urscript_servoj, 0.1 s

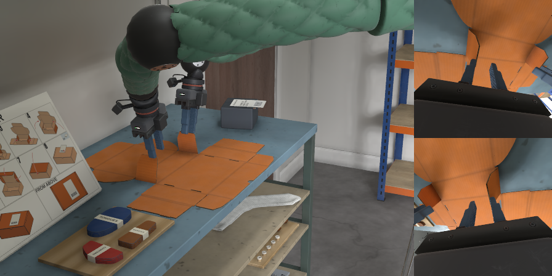R joints 76 11 -98 69 90 -65 43, 857 144 90, -5 24 -97, 23 -94 -25, 32. L joints 81 51 -107 91 93 -55 51, 814 320 90, 6 -24 -97, 23 -94 25, 32. Torso joints 860. Base. Camera -385 1430 724, 63 -69 -35, -75 -67 -2
servoj([1.3180, 0.1899, -1.7054, 1.2011, 1.5783, -1.1301, 0.7538]) # right
rq_move(181) # right
servoj([1.4148, 0.8964, -1.8653, 1.5864, 1.6228, -0.9521, 0.8861]) # left
rq_move(181) # left
set_torso([0.860])
set_base([0.000, 0.000, 0.0000])

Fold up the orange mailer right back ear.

servoj([1.2766, 0.1652, -1.6893, 1.1584, 1.6073, -1.0843, 0.7139]) # right
rq_move(196) # right
servoj([1.3724, 0.8747, -1.8548, 1.5567, 1.6698, -0.8743, 0.8350]) # left
rq_move(195) # left
set_torso([0.858])
